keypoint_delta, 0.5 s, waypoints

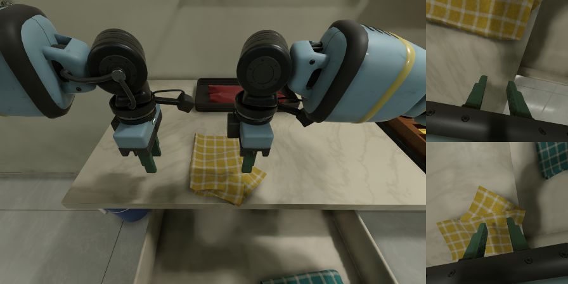R 72 310 256, 1 100 -1, -1 -1 -100, 35. L -130 308 255, -1 100 -1, 0 -1 -100, 36. Base. Head 0 45. Camera 1201, 0 71 71, 100 0 0

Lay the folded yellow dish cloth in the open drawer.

R490524623499502492500498492 L518525625573486489573491489 B500500500
